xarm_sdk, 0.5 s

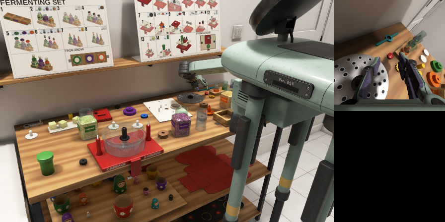R 831 -271 65, 29 -73 -62, -66 -62 42, 46. Base. Camera -340 696 632, 76 -47 -44, -52 -86 3
arm.set_servo_cartesian([831.3, -271.0, 65.3, 145.7, -41.4, -22.3])
arm.set_gripper_position(327)
base.move(0.0, 0.0, 0.0)

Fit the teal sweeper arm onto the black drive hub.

arm.set_servo_cartesian([889.9, -349.7, 51.1, 158.6, -52.2, -44.9])
